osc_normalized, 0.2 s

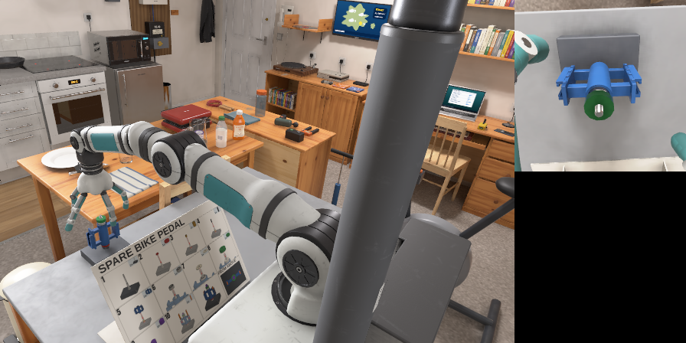R 811 8 1039, 0 0 -100, -83 -55 0, 137, tips 0 -75 146, 112 -37 129, 46 62 147, -45 62 147, -112 -36 129. Base. Camera -124 456 1721, 52 -71 -47, -78 -62 7

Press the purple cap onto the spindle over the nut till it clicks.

[-0.041, -0.119, 0.074, -0.001, 0.000, 0.107, -0.54, 0.000, 0.029, 0.003, 0.000, 0.000, 0.000, -0.030, -0.032, -0.002, 0.025, -0.040, -0.003, 0.000, 0.000, 0.000, 0.000, 0.000, 0.000]
